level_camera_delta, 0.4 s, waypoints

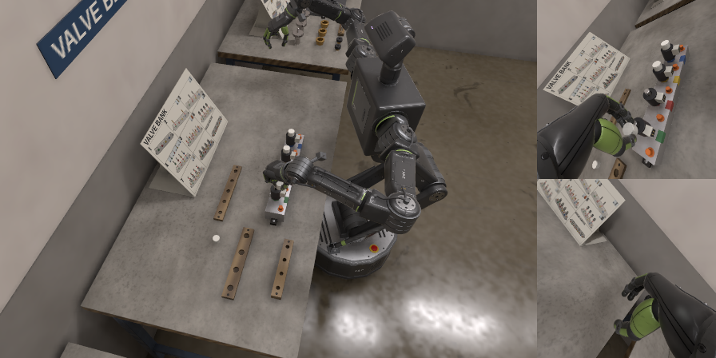R 30 993 1508, -1 100 0, -99 -1 -13, 44, tips 15 17 124, 24 77 125, 6 77 125, -10 41 66, -22 39 60. L 31 1053 783, -2 100 1, 60 2 -80, 16, tips 15 -29 124, 24 -60 126, 6 -60 125, -10 -42 57, -22 -42 51. Base. Camera 1212, 0 80 61, 100 1 0

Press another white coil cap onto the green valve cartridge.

R499500500500500500501t500500500i500500500m500500500r500500499l500500500 L489507516500500501485t503479493i497514495m500508497r499499499l500500500 B500500500
